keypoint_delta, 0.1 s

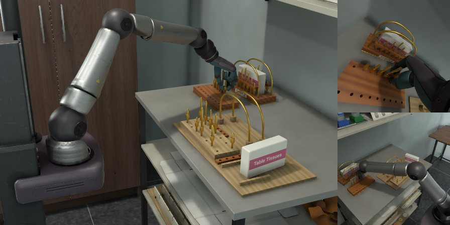R 219 609 1619, 3 100 -3, 99 -3 16, 4, tips 15 38 125, 24 54 125, 6 60 126, -10 43 56, -22 42 51. Base. Camera 668, 0 41 91, 100 0 0

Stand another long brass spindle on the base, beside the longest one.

R500502500494500499506499501t500496500i500504500m500504500r500500500l501499500
